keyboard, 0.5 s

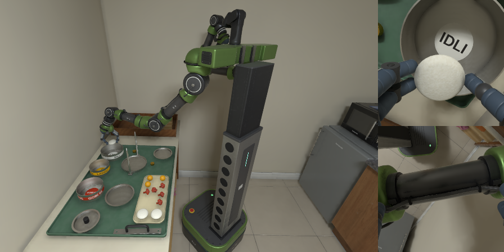R 237 183 1383, 0 100 0, -66 0 75, 126, tips 0 -75 146, 12 74 147, -12 74 147. L -546 763 1132, 13 99 4, -93 14 -34, 52, tips 0 35 145, 12 -34 147, -12 -35 147. Base. Camera 1697, 2 48 88, 100 -3 0

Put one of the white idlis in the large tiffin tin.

L> a2 f4 i3 j1 x15
